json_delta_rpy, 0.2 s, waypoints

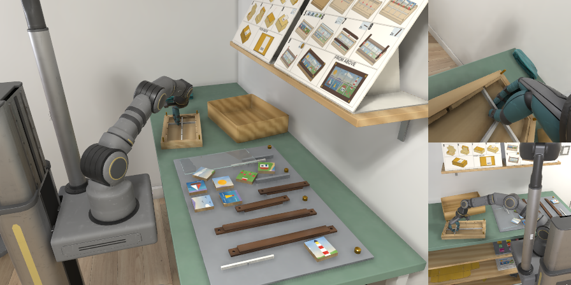R 331 548 27, -1 0 -100, -9 100 0, 10, tips 13 27 104, 17 50 105, 4 50 105. Base. Camera 184 -862 631, 19 87 -45, 97 -23 -3

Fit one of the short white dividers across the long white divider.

{"arm": {"position": {"x": -0.6, "y": 0.0, "z": 1.2}, "grip": 0.11, "thumb": {"thumb_x": 0.0, "thumb_y": 0.8, "thumb_z": 0.4}, "index": {"index_x": 0.0, "index_y": -0.1, "index_z": 0.0}, "middle": {"middle_x": 0.0, "middle_y": 0.6, "middle_z": 0.3}}, "base": {"forward": 0.0, "left": -0.1, "turn_left": 0.0}}
